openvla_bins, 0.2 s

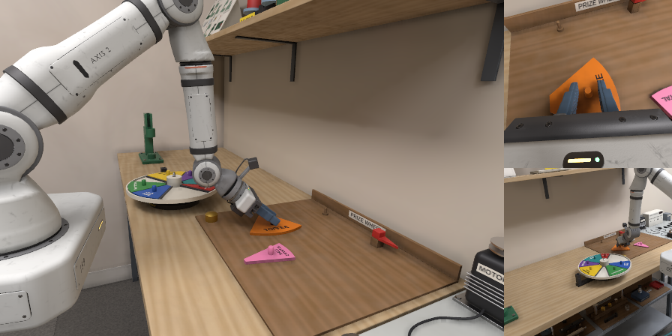R 57 134 817, 75 58 32, 19 27 -94, 30. Camera 374, 3 -97 -26

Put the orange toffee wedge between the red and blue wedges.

128 128 128 126 128 128 1
